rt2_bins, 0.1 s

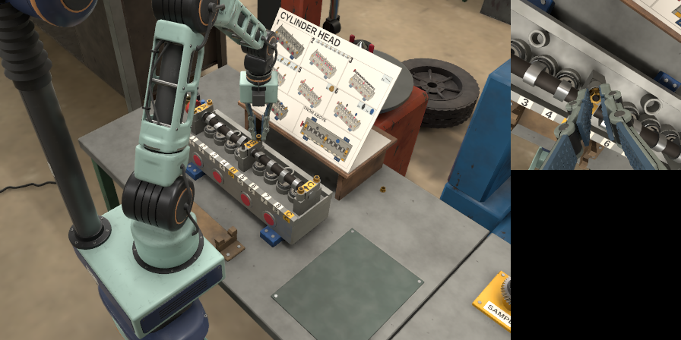R 444 182 214, 0 0 -100, 75 -67 0, 13. Base. Camera -250 -600 1120, 46 53 -71, 75 -66 0

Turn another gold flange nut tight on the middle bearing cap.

0 128 128 128 128 128 113 255 128 128 128
